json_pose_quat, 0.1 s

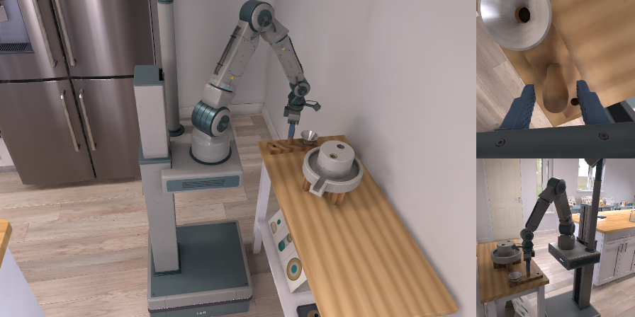R 431 145 99, 0 0 -100, -34 -94 0, 48. Base. Camera -73 -1138 1077, 16 74 -65, 99 -16 6
{"arm": {"position": [0.431, 0.145, 0.099], "rotation": [0.000, -0.985, 0.173, 0.001], "gripper": 0.048}, "base": [0.000, 0.000, 0.000]}

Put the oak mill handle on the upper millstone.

{"arm": {"position": [0.432, 0.145, 0.099], "gripper": 0.008}}
